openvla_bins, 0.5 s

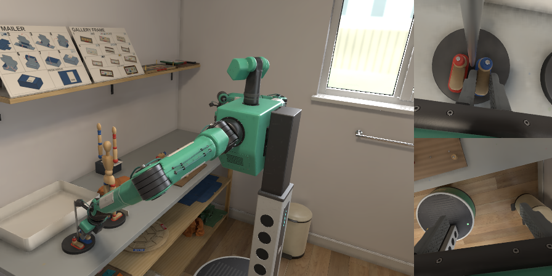R 91 -68 2096, -6 94 34, 49 -27 83, 110. L -522 417 1346, -51 69 51, 47 -28 84, 20. Base. Camera 927, 6 -94 -34

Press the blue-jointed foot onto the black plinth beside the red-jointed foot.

128 128 128 128 128 128 255 128 133 130 128 128 128 0 128 128 128
